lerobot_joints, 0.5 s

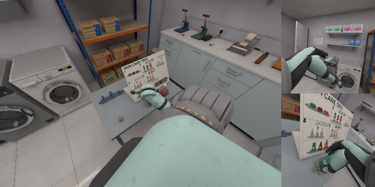R joints -15 22 1 140 35 -128 121, 286 -374 132, 20 6 -98, 34 -94 1, 44, tips 13 11 105, 20 67 105, 5 68 105. L joints -46 55 69 130 118 -44 49, 284 453 470, 65 -61 -46, -76 -51 -40, 81, tips 13 10 103, 18 -89 104, 3 -89 105. Torso joints 410. Base. Head -49 51. Camera 43 -56 656, 41 -47 -78, -75 -66 1
{"right_j1.pos": -15.4, "right_j2.pos": 22.5, "right_j3.pos": 0.7, "right_j4.pos": 139.6, "right_j5.pos": 34.9, "right_j6.pos": -127.9, "right_j7.pos": 120.5, "right_grip.pos": 54, "right_thumb_x.pos": 13.0, "right_thumb_y.pos": 11.3, "right_thumb_z.pos": 104.6, "right_index_x.pos": 19.9, "right_index_y.pos": 67.2, "right_index_z.pos": 105.1, "right_middle_x.pos": 5.5, "right_middle_y.pos": 67.8, "right_middle_z.pos": 105.0, "left_j1.pos": -45.6, "left_j2.pos": 55.3, "left_j3.pos": 68.8, "left_j4.pos": 130.4, "left_j5.pos": 117.6, "left_j6.pos": -44.3, "left_j7.pos": 48.6, "left_grip.pos": 100, "left_thumb_x.pos": 12.7, "left_thumb_y.pos": 10.3, "left_thumb_z.pos": 103.3, "left_index_x.pos": 17.8, "left_index_y.pos": -89.0, "left_index_z.pos": 104.3, "left_middle_x.pos": 3.4, "left_middle_y.pos": -89.5, "left_middle_z.pos": 105.3, "t1.pos": 409.7, "forward.pos": 0.0, "left.pos": 0.0, "turn_left.pos": 0.0, "pan.pos": -48.6, "tilt.pos": 51.0}

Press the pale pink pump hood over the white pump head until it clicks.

{"right_j1.pos": -19.2, "right_j2.pos": 34.2, "right_j3.pos": -9.5, "right_j4.pos": 140.5, "right_j5.pos": 30.2, "right_j6.pos": -102.1, "right_j7.pos": 111.0, "right_grip.pos": 54, "right_thumb_x.pos": 13.2, "right_thumb_y.pos": 11.7, "right_thumb_z.pos": 104.6, "right_index_x.pos": 19.9, "right_index_y.pos": 66.9, "right_index_z.pos": 105.1, "right_middle_x.pos": 5.8, "right_middle_y.pos": 67.6, "right_middle_z.pos": 104.7, "left_j1.pos": -45.6, "left_j2.pos": 55.3, "left_j3.pos": 68.8, "left_j4.pos": 130.4, "left_j5.pos": 117.6, "left_j6.pos": -44.3, "left_j7.pos": 48.6, "left_grip.pos": 100, "left_thumb_x.pos": 12.7, "left_thumb_y.pos": 10.2, "left_thumb_z.pos": 103.3, "left_index_x.pos": 17.8, "left_index_y.pos": -89.0, "left_index_z.pos": 104.3, "left_middle_x.pos": 3.4, "left_middle_y.pos": -89.4, "left_middle_z.pos": 105.3, "t1.pos": 410.0, "forward.pos": 0.0, "left.pos": 0.1, "turn_left.pos": 0.0, "pan.pos": -48.5, "tilt.pos": 51.0}
